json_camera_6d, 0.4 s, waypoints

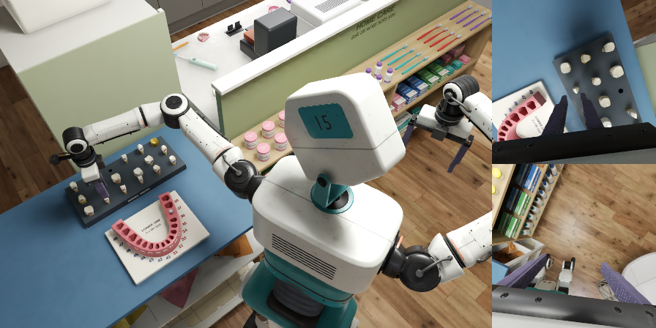R 524 -19 1180, 4 61 79, 84 41 -35, 128. L -481 89 1377, 4 61 79, -37 -73 58, 31. Base. Camera 1235, -4 -61 -79
{"right": {"position": [0.524, -0.019, 1.180], "rotation": [0.539, -0.679, 0.498, 0.841, 0.409, -0.353], "gripper": 0.128}, "left": {"position": [-0.481, 0.089, 1.377], "rotation": [-0.930, 0.314, -0.191, -0.365, -0.728, 0.580], "gripper": 0.031}, "base": [0.000, 0.000, 0.000]}

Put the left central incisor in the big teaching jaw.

{"right": {"position": [0.524, -0.019, 1.180], "rotation": [0.539, -0.679, 0.498, 0.841, 0.409, -0.354], "gripper": 0.128}, "left": {"position": [-0.491, 0.092, 1.386], "rotation": [-0.889, 0.383, -0.250, -0.456, -0.694, 0.557], "gripper": 0.031}, "base": [0.000, 0.000, 0.000]}
